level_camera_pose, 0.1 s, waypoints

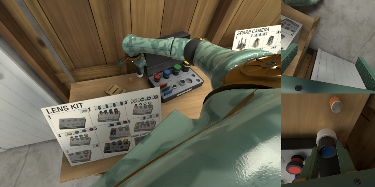R -3 546 555, 20 96 18, -65 -1 76, 30. L -414 317 -13, 0 100 -1, -91 0 -42, 110. Base. Head -42 55. Camera 1443, 0 82 57, 100 0 0
R499636389520596518435499576030 L396579247500600499409500458110 B500500500 E500500

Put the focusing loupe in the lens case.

R513622379517596520424500565000 L396579247500600499409499458110 E501500
